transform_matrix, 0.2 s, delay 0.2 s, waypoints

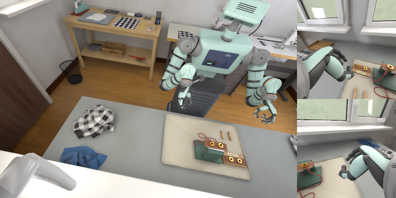R 487 -196 995, 43 48 -76, 75 -66 0, 9, tips 15 24 91, 14 55 91, 5 37 62. L 487 187 997, 43 -48 -76, -74 -67 0, 9, tips 15 -24 90, 15 -55 91, 5 -36 62. Base. Camera 959 -380 1558, -65 -4 -76, -16 98 9
right matrix: 0.507 0.748 0.429 0.487 0.569 -0.664 0.484 -0.196 0.647 -0.002 -0.763 0.995; gripper: 0.009; thumb: 0.015 0.024 0.091; index: 0.014 0.055 0.091; middle: 0.005 0.037 0.062
left matrix: 0.512 -0.742 0.434 0.487 -0.568 -0.671 -0.477 0.187 0.645 -0.002 -0.764 0.997; gripper: 0.009; thumb: 0.015 -0.024 0.090; index: 0.015 -0.055 0.091; middle: 0.005 -0.036 0.062
base: 0.000 0.000 0.000

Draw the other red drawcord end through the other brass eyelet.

done
